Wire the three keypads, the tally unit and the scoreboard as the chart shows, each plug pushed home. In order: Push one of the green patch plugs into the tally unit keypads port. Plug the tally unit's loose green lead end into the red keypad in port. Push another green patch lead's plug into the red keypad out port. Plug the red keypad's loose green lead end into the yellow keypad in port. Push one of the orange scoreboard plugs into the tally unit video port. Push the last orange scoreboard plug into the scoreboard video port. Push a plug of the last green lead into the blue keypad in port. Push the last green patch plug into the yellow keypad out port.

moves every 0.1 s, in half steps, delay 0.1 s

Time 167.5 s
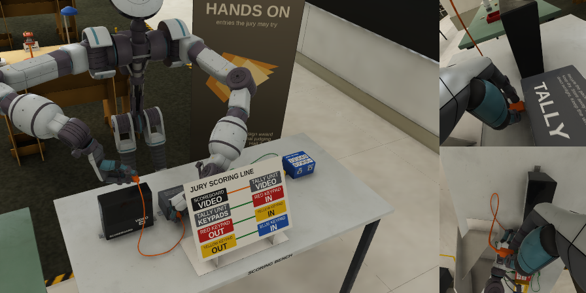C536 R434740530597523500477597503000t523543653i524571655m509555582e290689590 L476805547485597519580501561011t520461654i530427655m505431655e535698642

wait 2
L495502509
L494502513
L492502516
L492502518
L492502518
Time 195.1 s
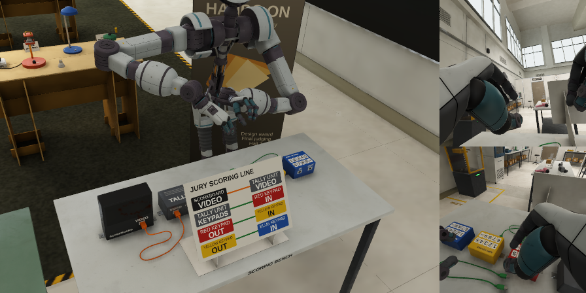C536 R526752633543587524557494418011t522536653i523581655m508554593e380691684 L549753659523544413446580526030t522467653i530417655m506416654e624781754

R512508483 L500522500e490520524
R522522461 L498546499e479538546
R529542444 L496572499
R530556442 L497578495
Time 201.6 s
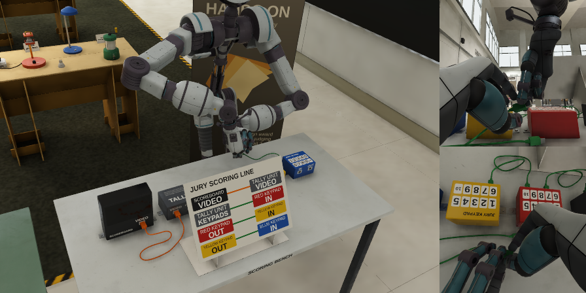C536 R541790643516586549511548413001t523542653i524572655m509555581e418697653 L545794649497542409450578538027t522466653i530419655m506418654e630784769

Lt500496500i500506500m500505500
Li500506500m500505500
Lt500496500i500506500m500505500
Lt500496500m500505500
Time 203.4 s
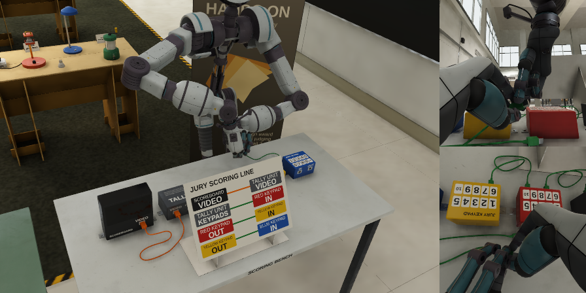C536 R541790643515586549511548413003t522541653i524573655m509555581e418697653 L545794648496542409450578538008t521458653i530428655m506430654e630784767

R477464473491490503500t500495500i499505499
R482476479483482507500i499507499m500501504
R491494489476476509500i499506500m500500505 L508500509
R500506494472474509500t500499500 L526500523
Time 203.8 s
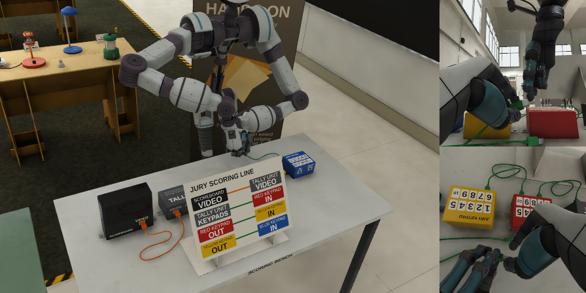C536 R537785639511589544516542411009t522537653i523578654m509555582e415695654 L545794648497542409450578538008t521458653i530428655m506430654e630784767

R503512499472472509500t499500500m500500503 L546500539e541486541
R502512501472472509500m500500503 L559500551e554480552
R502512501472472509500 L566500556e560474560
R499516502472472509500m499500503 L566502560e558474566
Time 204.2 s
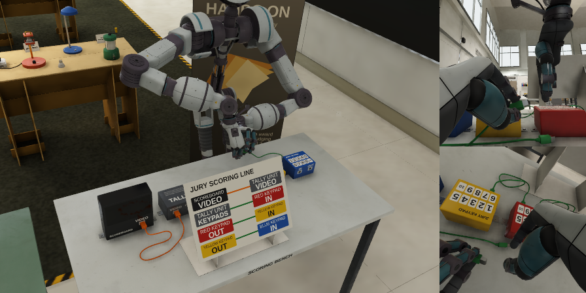C536 R537787637498596527531526409012t521536653i523581655m509555587e417694653 L553794654497542409450578538008t521458653i530428655m506430654e637782774

R500514500472472509500 L563500557e555472563
R500514500472474509500m500500503 L559502551e550472559
R500516500472474509500e513502494 L552502545e542474552
R500514500472472509500m500500502 L548500539498500499500e535474546
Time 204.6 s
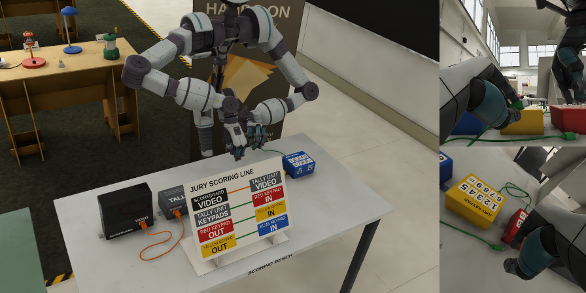C536 R536790636488599506547511412012t521536653i523581655m508555590e419696652 L565794666496542409450577538008t521458653i530428655m506430654e648776787

R498514499472472509500 L540500532e529476539
R497516501472472509500m500500501 L533502528e523482533
R496516499472472509500 L521500520
R496518499472474509500
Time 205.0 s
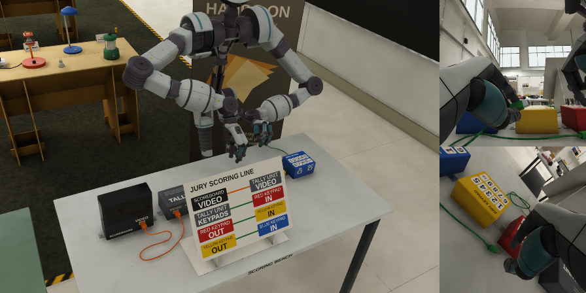C536 R536792635482597484563498422012t521536653i523581655m509555592e421696651 L574794673496542409450578538008t521458653i530428655m506430654e654771795

R498518499474476508500 L502498501
R498522499476476509500
R496526499478478508500
R496530499481482506500e504514499
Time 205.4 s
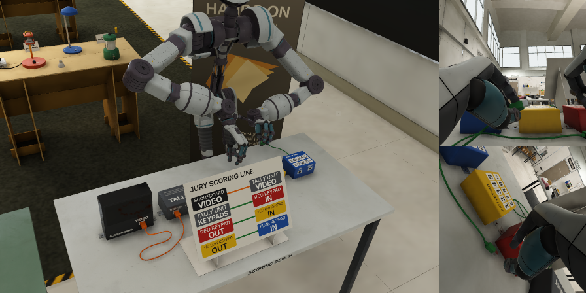C536 R535795634481591463576490436012t521536653i523581655m509555593e421700651 L575794674496542409450578538008t521458653i530428655m506430654e655771796

R498536499486486504500e509516499
R498538499491492503500e511518497
R498532499496496501500e507518498
R500518500
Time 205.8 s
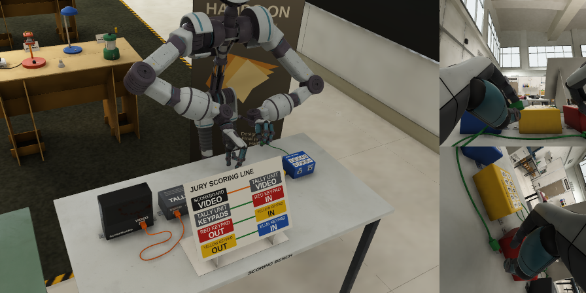C536 R535802633482586452582486445012t521536653i523581655m509555593e423703651 L575794674496542409450578538008t521458653i530428655m506430654e655771796

hold
hold
hold
R512504496
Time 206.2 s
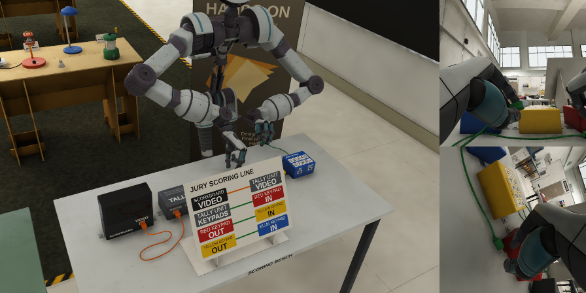C536 R535804633483586451583486445012t521536653i523581655m509555593e423704651 L575794674496542409450578538008t521458653i530428655m506430654e655771796

R526508492
R535516489
R533522490
R519526494
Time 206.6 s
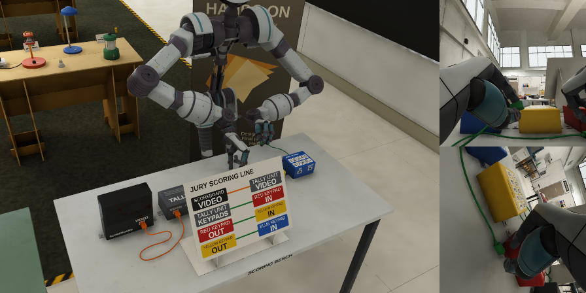C536 R539805632483586451583486445012t521536653i523581655m509555593e427706649 L575794674496542409450578538008t521458653i530428655m506430654e655771796

R507528498i500498500
R500526500498500499500t500504500i501495500e511510499
R500520500e509506499
R500510500i501495500
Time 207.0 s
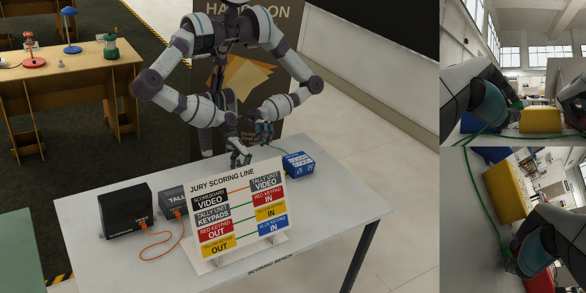C536 R542811631482585451582486445010t521537653i523579655m509555593e431709648 L575794674496542409450578538008t521458653i530428655m506430654e655771796

R499508502t500503500i500495500
Rt502502501i500495500
Rt502502501i500495500
Rt502500500i500497499
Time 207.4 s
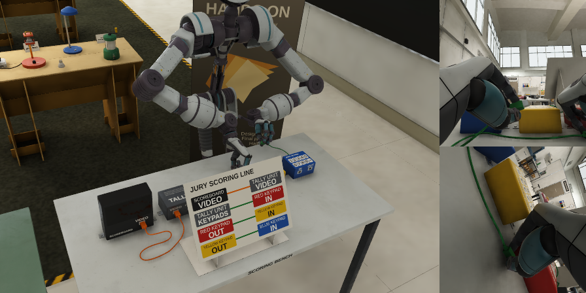C536 R542812631482585451582485445003t519541653i524573655m509555593e432709648 L575794674496542409450578538008t521458653i530428655m506430654e655771796

R498504499t503505498i501494497m500500498
R499494502502502501500t503509497i502490496m500499496
R499484510501504503500t504510497i502490497
R503480524504514506500t503508498i501493498m500500496
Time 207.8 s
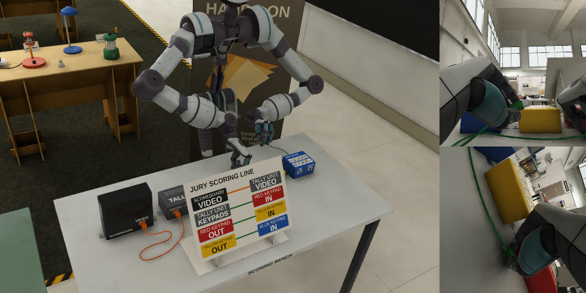C536 R542812631482585451582486445000t519542652i524571654m509554591e432709648 L575794674496542409450578538008t521458653i530428655m506430654e655771796

R504488544508522509500t502504499i500497499m500500496
R506494551509526511500m500500496e558510484
R504498550509526511500t502505499i500496499m500500496e558512484
R503502541507522511500t502507498i501494498m500500496e552514488
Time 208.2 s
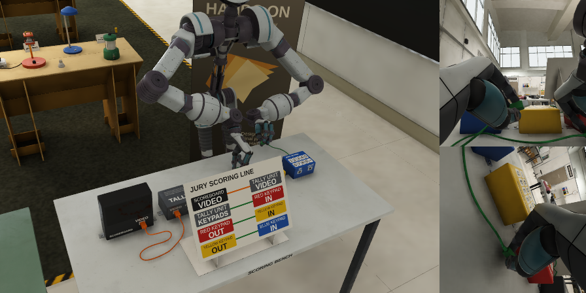C536 R542809638472586458575492435001t520541653i524571654m509554586e438710646 L575794674496542409450578538008t521458653i530428655m506430654e655771796

R499512534506518508500t502508498i501493498m500500496e542518493
R500516519503510505500t502507498i501494498m500500497
R499520508501506503500t502505499i501496499
Rt500502500i500499500m500500501
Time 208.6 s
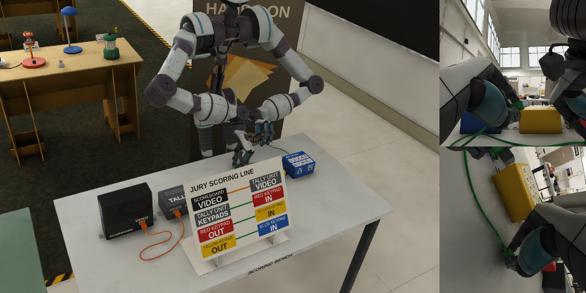C536 R542810645464586465567498426000t520542652i524571654m509554581e447713644 L575794674496542409450578538008t521458653i530428655m506430654e655771796

Rt500499500i500501500m500500502
hold
Rt500499500i500501500
Ri500502500
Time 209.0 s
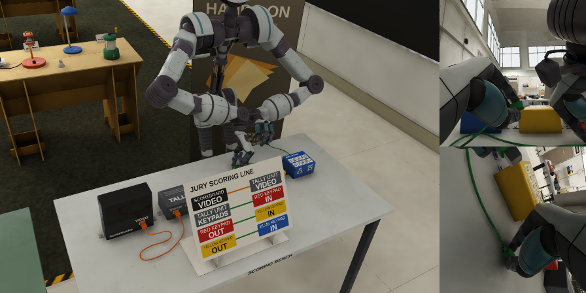C536 R542812646462586466566499425003t519540653i524571654m509554582e447714644 L575794674496542409450578538008t521458653i530428655m506430654e655771796

Rt500497500i499504500
R500504500t500496499i499507500
Ri499507501
Rt501499500i499507501
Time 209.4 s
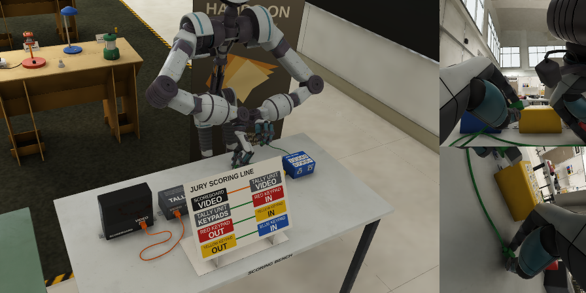C536 R542812646462586466566499425006t519537653i524573653m509554582e447714644 L575794674496542409450578538008t521458653i530428655m506430654e655771796

Rt501501500i499506501
Ri499506501
Rt500501500
hold
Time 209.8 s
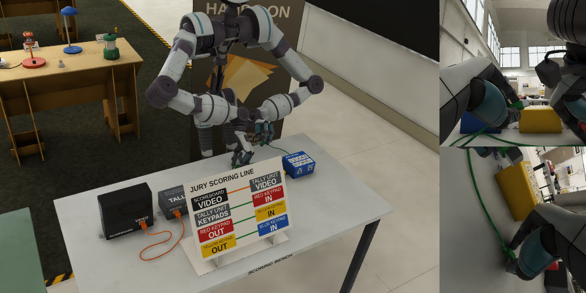C536 R542812646463586466566499425009t520537652i524577654m509554582e448714644 L575794674496542409450578538008t521458653i530428655m506430654e655771796

R501500498i499504502
R501484498503500499500
R499468496503500497500
R494464492510498489500m500500503
R488476492516498482500t501499500i500499499m500498504e430472513
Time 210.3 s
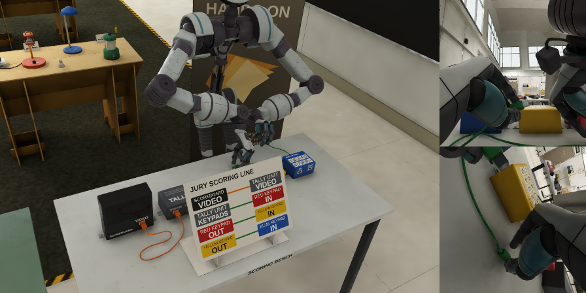C536 R542809645463587466566499425011t520537652i523581656m509554582e446712644 L575794674496542409450578538008t521458653i530428655m506430654e655771796

R481486487522500473500t501499501m500498505e410474523
R482492485525500470500m500499504
R481494481525500468500
R480498483526498466500m500500503 L500502500
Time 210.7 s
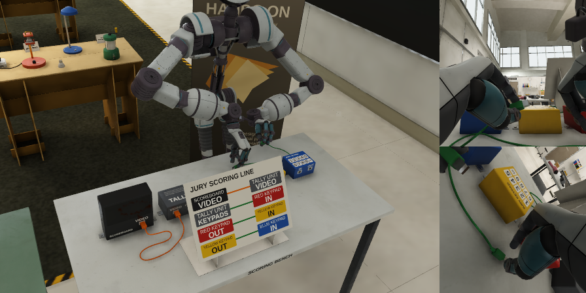C536 R539806644480596480567498426010t521536653i523580655m509552588e430708648 L575794674496542409450578538008t521458653i530428655m506430654e655771796

R480498483526498466500m500500503
R480498483526498466500m500501502
R480498483526500466500m500501502e427486541
R480498483526500466500m500501502
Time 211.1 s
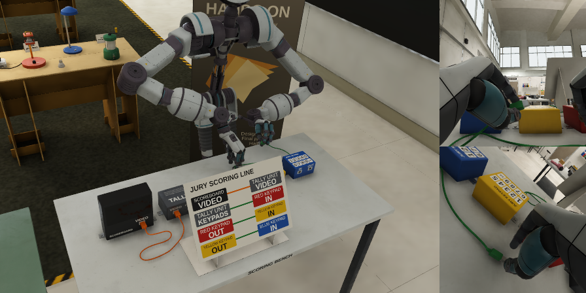C536 R537806642499600495567497426010t521536653i523580655m509552591e413706657 L575794674496542409450578538008t521458653i530428655m506430654e655771796

R480500483526500466500m500501502
R480500483525498468500
R482502484524498472500
R486500485522500473500
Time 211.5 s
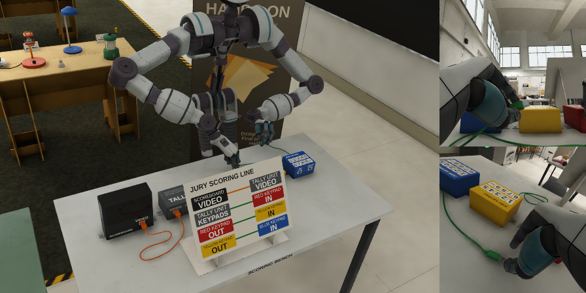C536 R534805639523596514567495426011t521536653i523580655m509554593e401704664 L575794674496542409450578538008t521458653i530428655m506430654e655771796

R489502488518500477500
R489502490515500480500
R491500491511500485500
R494500494510500489500
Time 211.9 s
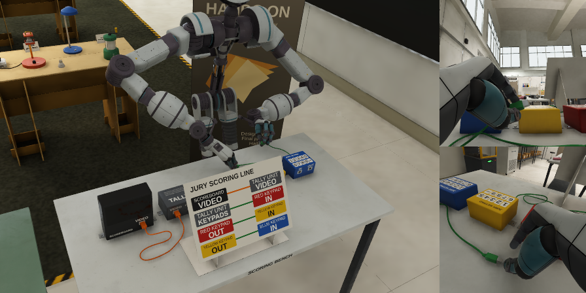C536 R532805637537589526567494426011t521536653i523580655m509554593e397702667 L575794674496542409450578538008t521458653i530428655m506430654e655771796

R497502497506500494500
hold
hold
hold
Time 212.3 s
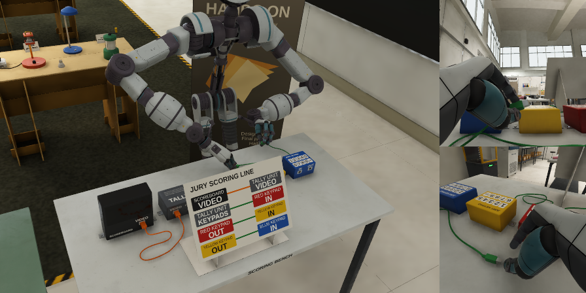C536 R532805637540587529566494425011t521536653i523580655m509554593e397701667 L575794674496542409450578538008t521458653i530428655m506430654e655771796

R505508510
R513516519500502500500
R516524527501504498500
R518524527501504498500
R515524524
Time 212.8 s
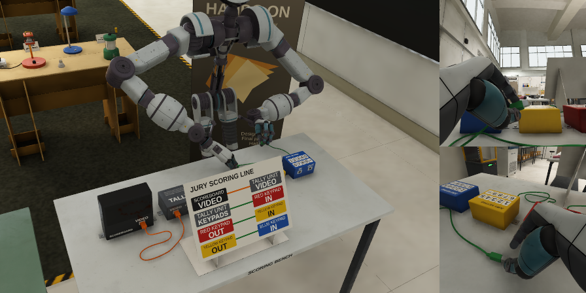C536 R533807639540587529566494425011t521536653i523580655m509554593e397706667 L575794674496542409450578538008t521458653i530428655m506430654e655771796

R515522520500502500500t500502500
R511520512t500505500i500496500
R509516509
Rt500505500i501496500
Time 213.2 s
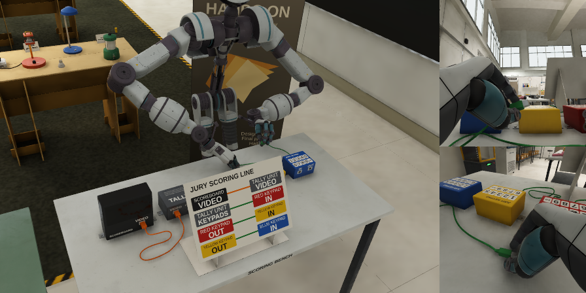C536 R537812644541586528564494424008t521538653i523579655m509554593e398712668 L575794674496542409450578538008t521458653i530428655m506430654e655771796

R501510503t499504500i500496500
Rt499503500i500496500
Rt498503500i500496500
Rt499501499i501498499
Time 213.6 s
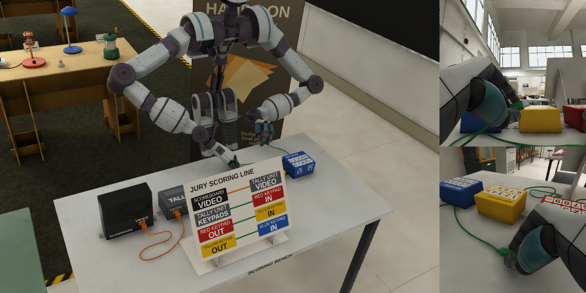C536 R537812645541586529564495423001t523543653i524575655m509554593e398713668 L575794674496542409450578538008t521458653i530428655m506430654e655771796

R503506499t499506498i501494498m500500497 L503498497
R503496499t500510497i502490497m500499496 L509486492501508496500
R503478499i501490497m500499496 L518470485505516491500
R504456495503502499500t500509498i501492498m500500496e494470498 L527452477506526487500
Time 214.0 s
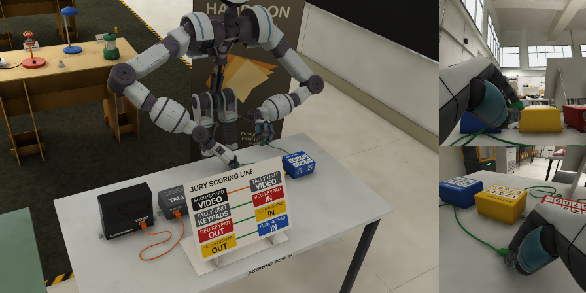C536 R537812645541587529564495423000t523544653i524573655m509554590e398713668 L575794674495542409451578539008t521458653i530428655m506430654e656770797

R504440493507506498500t500505499i500495499m500500496e492460497 L532446475507530485500
R508430490513512498500t500503499i500496499m500500496e495454496 L534442473509534484500
R511424487522516497500m500500496e497456497 L535440472510536482500
R515418480528518497500t501504498i501495498e499456496 L534436467510536482500
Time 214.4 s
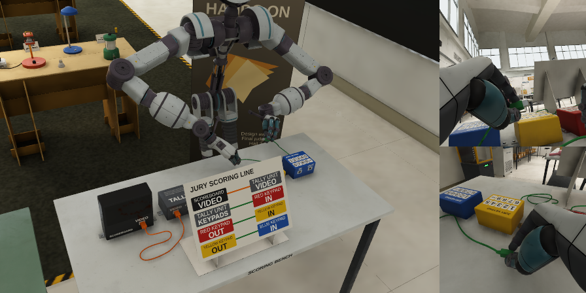C536 R538802643543585531561498421000t522544653i524574655m509553585e397706668 L581784669483548414467580550008t521458653i530428655m506430654e668754798

R514424477533520496500t501504499i501496499m500501498e502460494 L534442467512536483500
R516424476533522496500m500501498e502466494 L537442466512536483500
R516422476533524496500m500501499e499470497 L537440466512534483500
R516422478533524496500t501505499e501476498 L537440466515534482500
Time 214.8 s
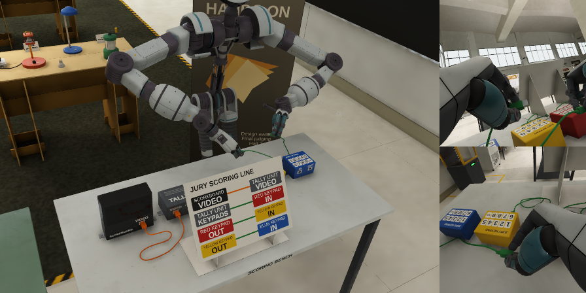C536 R541786639551576541549513414000t522544653i524573655m509554582e397698667 L586772663470556423491579561008t521458653i530428655m506430654e678735799

R516422478533524496500t501506498i500494498e498478499 L534440467515534482500
R514426477533522496500t501507498i500493498m500501498e501480498 L535444465516532482500
R514428477533522496500t501508498i501492498e501482498 L535448465519530481500
R516430478531522496500t501509498i501491497e501482498 L533450465519528481500
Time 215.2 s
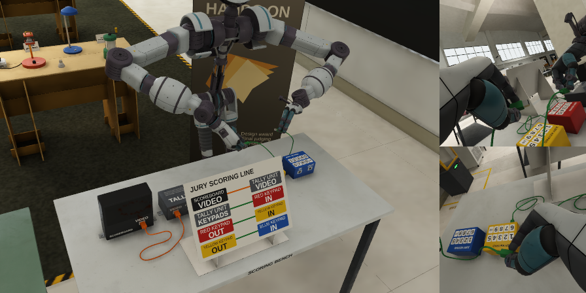C536 R545770636560564548535533412000t522544653i524573655m509555581e397694667 L593762657461567437515572568008t521458653i530428655m506430654e683717797

R516436478533524496500t501508498i501492497m500500499 L530456466519526481500
R516442478533524496500t502509497i502491497m500500499 L530462466521526482500
R516444478533524496500t502510497i502490497 L532458462522526480500
R515452480533522496500t502511497 L534462461523524480500
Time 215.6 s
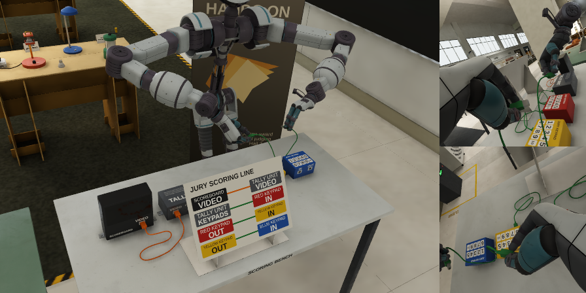C536 R548757632568553550524549416000t522544653i524573655m509556580e398691666 L598754651460578451534562571008t521458653i530428655m506430654e685698788

R515456480534522494500 L532466460526524479500e482416435
R513462479533522496500 L532468460528522480500
R515464480531524496500t502510497 L532470460528520480500
R515472480531524496500 L532478460528518480500
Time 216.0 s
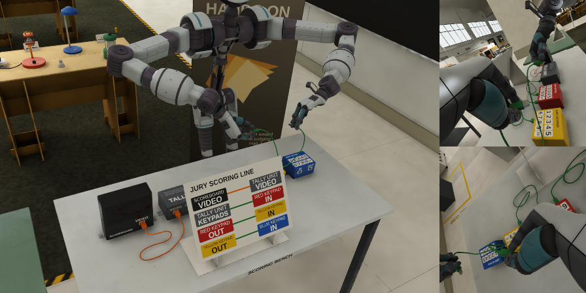C536 R552746627579537549512569428000t522545653i525573655m509556579e399689665 L606746644466590474556542572008t521458653i530428655m506430654e681682775

R515478482533524496500 L530484460528518480500
R515480482533524496500 L530490460528516480500
R515484480533524496500 L531504458528516480500
R516492482533522496500 L532536456526514479500
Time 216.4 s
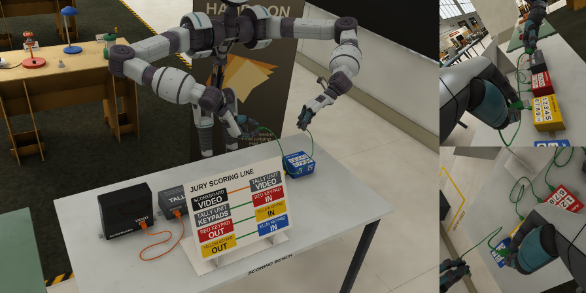C536 R555740623588525541503583444000t523545653i525573655m509556579e402688663 L613743637476597495569520570008t521458653i530428655m506430654e674671759

R516496482533522496500e514494490 L530566455523514482500
R515500480533524496500 L525596462517510487500
R517500480533524496500 L519608468511506493500
R518502483533524496500 L514614477504502495500
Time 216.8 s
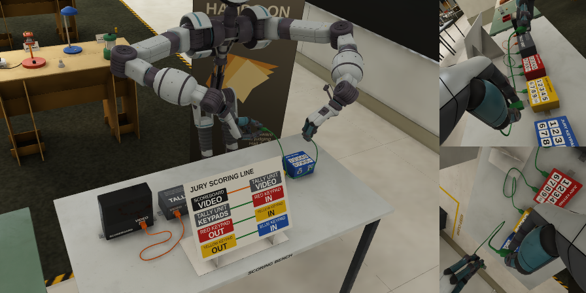C536 R558739619593515533498593462000t523545653i525573655m509556579e404687661 L618752630487598511576503565008t521458653i530428655m506430654e664674742

R516504484531524496500 L511614485
R516506484531524496500 L509612486
R516512484533522496500 L507608485
R516524484533522496500t502509497i501490497 L504602487
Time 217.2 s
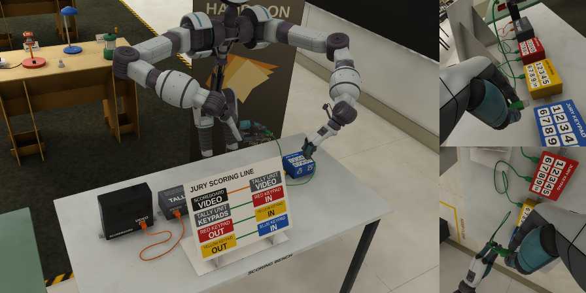C536 R562739614598505517497599487000t523545653i525573655m509556579e407688659 L622777625490598515577498564008t521458653i530428655m506430654e660687735

R515540482531522496500t502507498i501491498 L506592487
R513562485525518496500t502509497i501490497e519518487 L503578491
R510578489520514496500t502508498i501491497 L504566493
R506580494513510498500t501507498i501493497 L502554494
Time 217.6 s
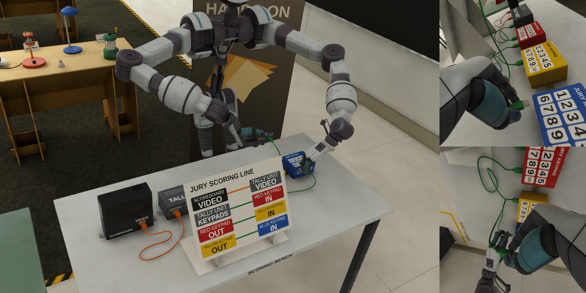C536 R565746611600500503499600509000t523545653i524573655m509556579e411691657 L623795622490598515577498564008t521458653i530428655m506430654e656700730

R501576496506506500500t501504499i501496499 L502542494
R499566497502504501500m500500501 L501524498
R500560500502502501500m500500502
R502550501
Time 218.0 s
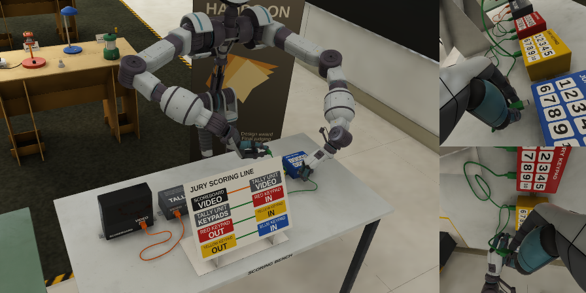C536 R566760609600499499501599515000t523544653i524574655m509556579e414698655 L623804621490598515577498564008t521458653i530428655m506430654e654706728

R500542500
R498526499
L500502500
hold
